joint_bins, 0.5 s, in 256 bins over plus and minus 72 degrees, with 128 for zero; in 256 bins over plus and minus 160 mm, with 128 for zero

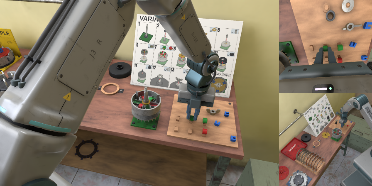R joints -5 50 -17 96 21 36 -42, 600 -62 32, 0 0 -100, 33 -94 0, 13. Torso joints 499. Camera 72 -212 578, 63 44 -64, 56 -83 -2

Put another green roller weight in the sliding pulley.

126 122 127 130 125 133 128 16 128
